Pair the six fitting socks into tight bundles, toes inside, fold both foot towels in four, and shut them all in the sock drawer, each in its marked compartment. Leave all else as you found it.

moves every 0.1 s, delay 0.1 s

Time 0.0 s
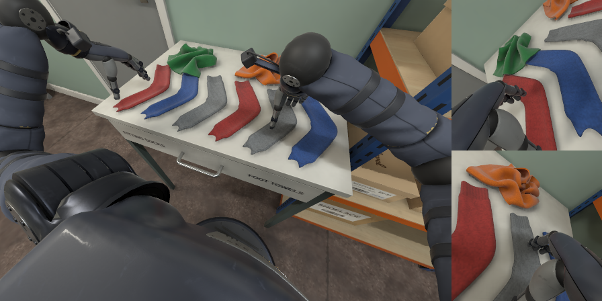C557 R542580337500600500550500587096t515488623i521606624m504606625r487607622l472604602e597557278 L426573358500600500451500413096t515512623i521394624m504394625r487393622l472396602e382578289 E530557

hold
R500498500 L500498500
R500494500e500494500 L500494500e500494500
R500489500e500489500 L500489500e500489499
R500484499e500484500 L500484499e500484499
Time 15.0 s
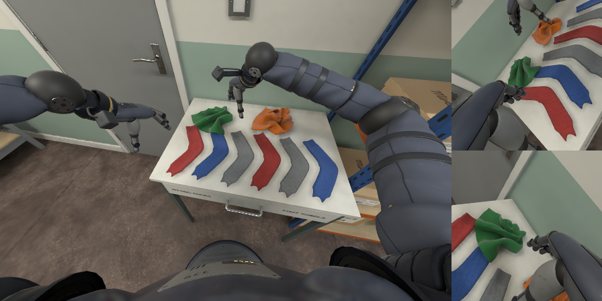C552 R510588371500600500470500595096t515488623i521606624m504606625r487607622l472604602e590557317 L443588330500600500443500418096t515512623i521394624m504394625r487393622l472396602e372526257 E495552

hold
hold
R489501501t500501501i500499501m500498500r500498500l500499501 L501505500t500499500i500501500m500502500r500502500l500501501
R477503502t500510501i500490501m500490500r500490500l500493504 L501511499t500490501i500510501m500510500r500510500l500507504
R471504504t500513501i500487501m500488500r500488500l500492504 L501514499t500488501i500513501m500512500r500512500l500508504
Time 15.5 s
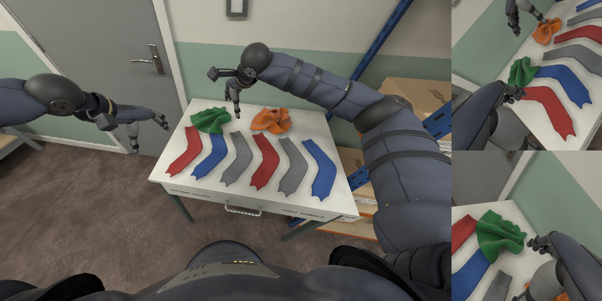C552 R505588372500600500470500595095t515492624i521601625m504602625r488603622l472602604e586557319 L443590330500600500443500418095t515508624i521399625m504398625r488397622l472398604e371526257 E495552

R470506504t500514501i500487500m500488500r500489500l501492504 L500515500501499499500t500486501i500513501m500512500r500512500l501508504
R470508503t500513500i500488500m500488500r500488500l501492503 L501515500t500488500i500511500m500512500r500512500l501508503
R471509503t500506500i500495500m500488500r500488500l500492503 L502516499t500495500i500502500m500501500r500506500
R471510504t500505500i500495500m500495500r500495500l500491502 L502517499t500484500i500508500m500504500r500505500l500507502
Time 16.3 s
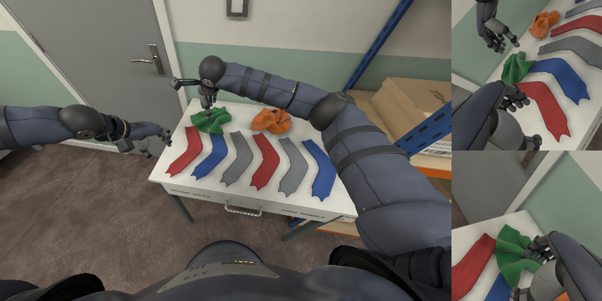C552 R479598375501600500471501596054t515514625i521582625m504583625r488582622l473584610e561559324 L445605330501600501444502417052t516483624i521418626m504415625r488415622l473413610e373527261 E495552

R475518505t500498500i501500500m500498500 L502518499e503502508
R477519505i500501500 L502519499501500500500e503502509
R479519505 L501519500e503502509
R481520506 L501518500501499500500e503503509
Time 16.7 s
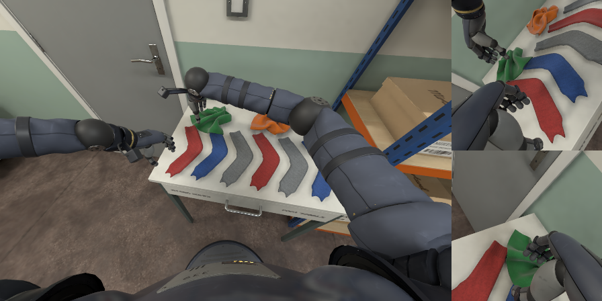C552 R468606378501600500471501596054t515513625i521582625m504582625r488582622l473584610e550562323 L445613330502600502444503417061t515491625i521415626m504415625r488415622l473413610e375528266 E495552

R483521506 L502518499501499499500e503505509
R485522505501501501500 L502517499e502506508
R487524504 L501516500e502507508
R489525504500500500500e484504497 L501515500501499500500e502507508
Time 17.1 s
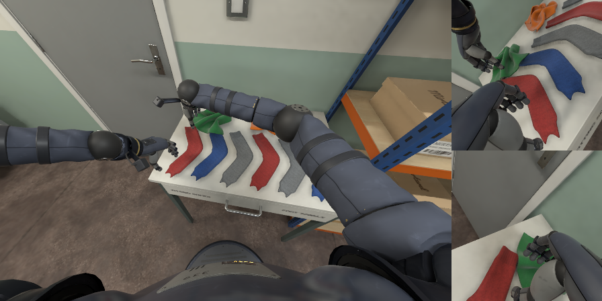C552 R461616380500600500472500596054t515512624i521582625m504582625r488582622l473584610e542567321 L446621330503600503445504417061t515491625i521415626m504415625r488415622l473413610e376530269 E495552

R490525504e485503496 L502515500e501507507
R492524503 L501514499e500509505
R493522502 L501512499e500508504
R496512501 Le500505502
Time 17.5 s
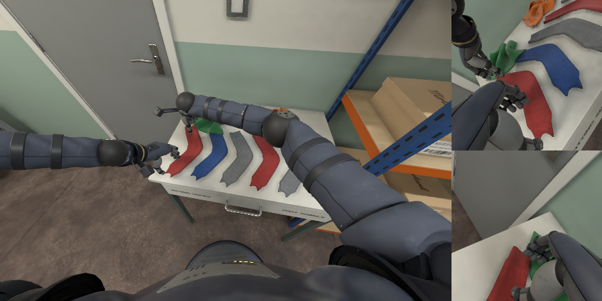C552 R457626381500600500471501596054t515512624i521582625m504582625r488582622l473584610e535570319 L447627329503600504446505416061t515491625i521415626m504415625r488415622l473413610e377533272 E495552

R499504500 L501501500
hold
L500500500
L500501500
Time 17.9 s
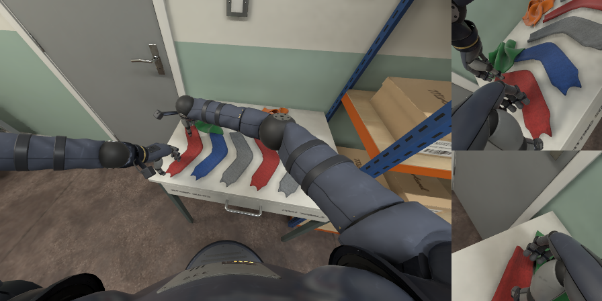C552 R457628381500600500471500596054t515512624i521582625m504582625r488582622l473584610e535570319 L447627329503600504446505416061t515491625i521415626m504415625r488415622l473413610e376534272 E495552

R500503500 L500504500
R500506500 L500507500501500499500e499506501
R500509499501500500500 L500509500e502504504
R500509500 L500510500501500499500e503499506
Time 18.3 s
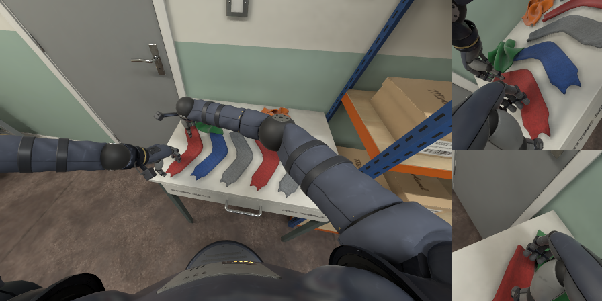C552 R457630381500600500471500596054t515512624i521582625m504582625r488582622l473584610e535571318 L447630329503600505446506416061t515491625i521415626m504415625r488415622l473413610e377535273 E495552

R500508500501500501500 L500509500e506497508
R500507500 L500508499501500500500e505497507
R501505500 L500505499e504498505
Le502499502
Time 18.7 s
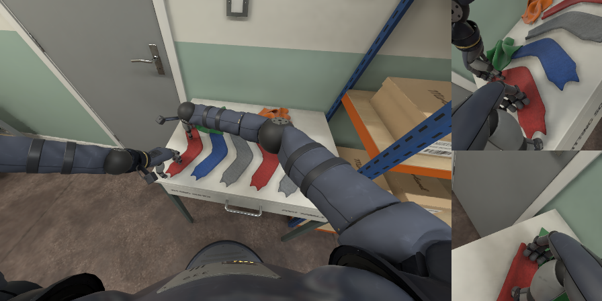C552 R457633381499600501471499596054t515512624i521582625m504582625r488582622l473584610e535573318 L447634329504600506446507416061t515491625i521415626m504415625r488415622l473413610e379535276 E495552

hold
hold
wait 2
R500501500
R500502500 L500502500
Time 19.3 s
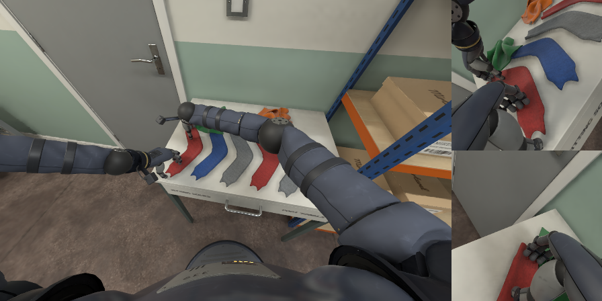C552 R457633381499600501471499596054t515512624i521582625m504582625r488582622l473584610e535573318 L447633329504600506446507416061t515491625i521415626m504415625r488415622l473413610e379534276 E495552

R500503499 L500503501
L500503500
R500502500 L500503500t500499500
R500502501
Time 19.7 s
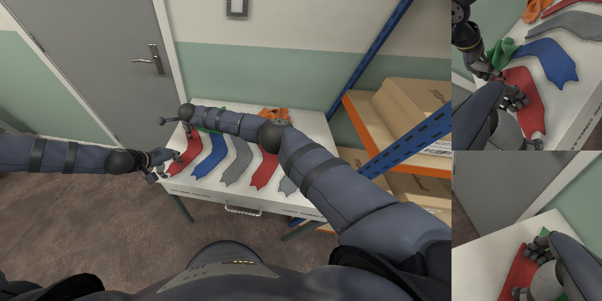C552 R457634381499600501471499596054t515512624i521582625m504582625r488582622l473584610e534573318 L447634330504600506446507416061t515492625i521415626m504415625r488415622l473413610e379534277 E495552

R500502501
R500502500
R500503500
Rm500501500
Lt500498500
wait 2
Rt500505500i500495500m500495500r500495500l500497500 L500503501500500500500t500495500i500504500m500505500r500505500l500504500
R501502499 L501502502499500500500
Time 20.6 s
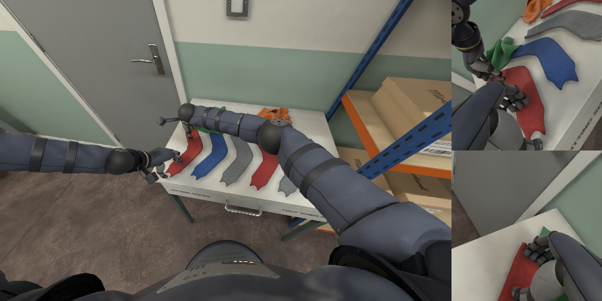C552 R457634382499600501471499596055t515512624i521582625m504582625r488582622l473584610e534573318 L447634330504600506446507416061t515491624i521416626m504415625r488415622l473414610e380534278 E495552

R501503497i500495500m500495500r500495500l500497500 L502502503499500501500i500504500m500505500r500505500l500503500
R502503497t500504500i500495500m500495500r500495500l500497500 L502502504498500501500t500495500i500505500m500505500r500505500l500503500
R502503497t500504500i500495500m500495500r500495500 L502501504i500505500m500505500r500505500l500503500
R501503498t500504500i500495500m500495500r500495500l500497500 L502501505t501495500i500505500m500505500r500505500l500503500
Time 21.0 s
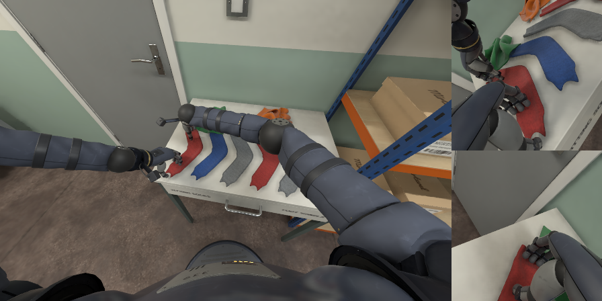C552 R457634380499600501471499596042t515517624i521574625m504575625r488575622l473580610e536574318 L447634331502600503446503416050t515488624i521422626m504423625r488422622l473419610e382532280 E495552

R501503498t500504500i500495500m500495500r500495500l500497500 L502500504t500495500i500506500m500505500r500505500l500503500
R502504497t500504500i500495500m500495500r500495500l500497500 L501500503i500506500m500505500r500505500l500503500
R502504497t501504500i500495500m500495500r500495500l500497500 L502500503t500495500i500506500m500505500r500505500l500503500
R502503497t501504500i500495500m500495500r500495500l500497500 L502501503t500495500i500507500m500505500r500505500l500503500
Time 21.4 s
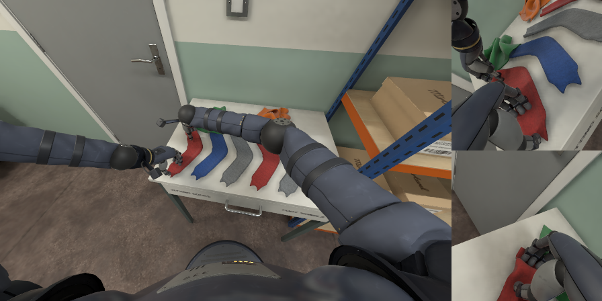C552 R458634379499600501471499596031t515522624i521568625m504568625r488568622l472576610e537574319 L448634332502600503446504416039t515483624i521429626m504429625r488429622l472423610e383532281 E495552

R502504497t500504500i500495500m500495500r500495500l500497500 L502501504t500495500i500507500m500505500r500505500l500503500
R501504497t500504500i500495500m500495500r500495500l500496500 L501502504t500495500i500507500m500505500r500505500l500503500
R501504497t500504500i500494500m500495500r500495500l500496500 L501502503t500495500i500507499m500505500r500505500l500504500
R502504497t500504500i500494500m500495500r500494500l500495500 L501502502t500494500i500507499m500505500r500505500l500504500
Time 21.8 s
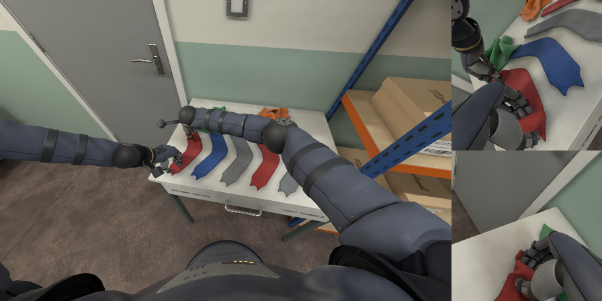C552 R458634378499600501471498596020t515527624i521562626m504562625r488562622l472572610e538574319 L449634333502600503446504416026t515478625i521437626m504436625r488435622l472427610e384532283 E495552

R502504497t500504500i500494500m500495500r500494500l500495500 L502502503t500494500i500507500m500505500r500505500l500504500
R502504497t500503500i500494500m500495500r500494500l500494500 L502503503t500494500i500505500m500505500r500505500l500505500
R502504497t500503500i500494500m500495500r500494500l500494500 L502503503t500494500i500506500m500505500r500505500l500505500
R501504497t500503500i500494499m500495500r500494500l500494500 L501503503t500493500i500506500m500505500r500505500l500506500
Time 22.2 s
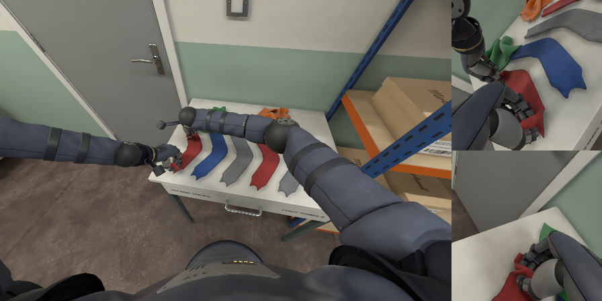C552 R458634377499600502471498596008t515532624i521555626m504555625r488555622l472565610e539574319 L450634334502600503446504416014t515473625i521445626m504442625r488442622l472433610e385532284 E495552

R501504498t500503500i500494498m500495500r500494500l500494500 L501503503t500492499i500506499m500505500r500505500l500506500
Rt500504501i500495499m500495500r500495499l500493499 L501502503t500492499i500506498m500505500r500506500l500506500
Rm500495500l501493499 L501503503t500493499i500504499m500505500r500506500l500506500
Rt500506500l501494500 Lt500494500m500505500r500506500l500506500
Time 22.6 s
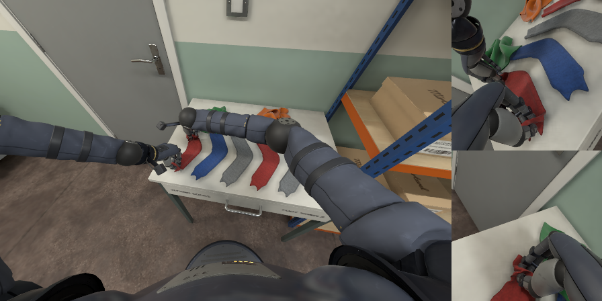C552 R459634376499600502471498596001t515534625i521551626m504550626r488548622l472556609e540574319 L450634335502600503446504416002t515466625i521451625m504449625r488448622l472440610e386532285 E495552

Rt500508499l500495500 Lt500493499l501507499
Rt501516495i499491497m500495498l500496500 Lt500491499l501507499
R500504500t503530487i498483492m501491495 Lt501494498i500502499l500506500
Rt505540479i497477489m501488493 Lt502481493i499509496m500505497l500503500
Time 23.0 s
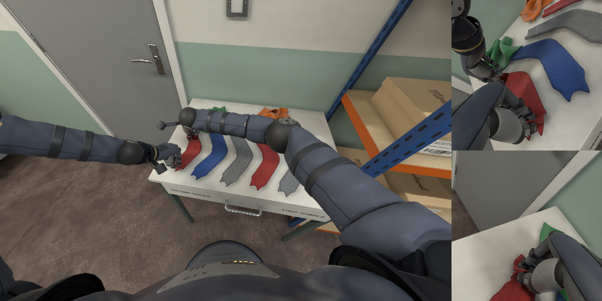C552 R459634376499600501471498596000t515536625i521551626m504549626r488547621l472550609e540574320 L451634336502600503446504416000t514465626i521451625m504452626r488453622l473449609e386532285 E495552

Lt504468486i498516492m501509495
Rt505538480 Lt505460479i497521489m501511494
Lt505460480
Le505497504
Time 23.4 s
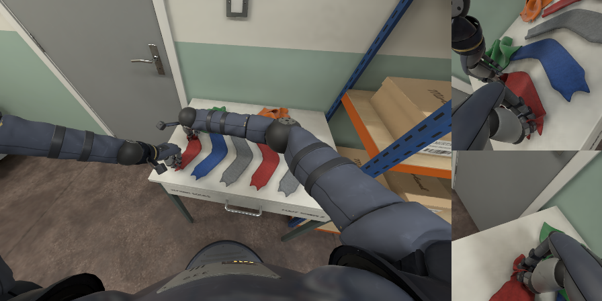C552 R459634376499600501471498596000t516537625i522550626m507549626r488547621l472549609e540574320 L451634336502600503446504416000t515463625i521450625m505452625r488453622l472451609e386532285 E495552

R500503500 L500502500t505461480
R501499500 L500498501
R500494500 L500493500i497522489
R500489500 L500488500
